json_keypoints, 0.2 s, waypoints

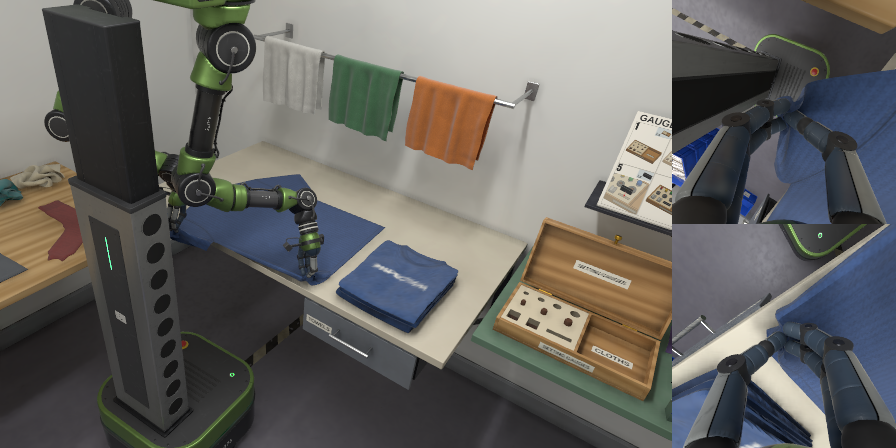R 235 -399 841, 0 0 -100, 50 87 0, 0, tips 0 -6 146, 12 8 147, -12 8 148. L 150 107 846, -30 2 -95, 93 25 -29, 0, tips 0 9 145, 12 -2 146, -12 -3 146. Base. Camera -868 -1091 1854, 74 41 -53, 53 -85 8
{"right": {"points": [235.3, -398.4, 960.8, 230.1, -407.3, 840.8, 240.1, -390.0, 840.7], "thumb": [0.0, -6.2, 146.3], "index": [11.5, 7.8, 147.1], "middle": [-11.5, 7.5, 147.5]}, "left": {"points": [186.2, 105.1, 960.3, 159.6, 109.8, 843.0, 141.1, 104.9, 848.7], "thumb": [0.0, 9.0, 144.6], "index": [11.5, -1.8, 146.4], "middle": [-11.5, -2.7, 145.6]}, "base": [0.0, 0.0, 0.000]}

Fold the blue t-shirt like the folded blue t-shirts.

{"right": {"points": [208.1, -396.3, 960.8, 203.0, -405.4, 840.8, 212.9, -388.0, 840.7], "thumb": [0.0, 26.2, 124.6], "index": [11.5, -17.8, 133.4], "middle": [-11.5, -18.3, 132.9]}, "left": {"points": [160.9, 106.9, 957.1, 125.0, 112.3, 842.2, 107.0, 106.8, 849.4], "thumb": [0.0, -19.0, 127.3], "index": [11.5, 21.4, 133.0], "middle": [-11.5, 18.4, 133.4]}}
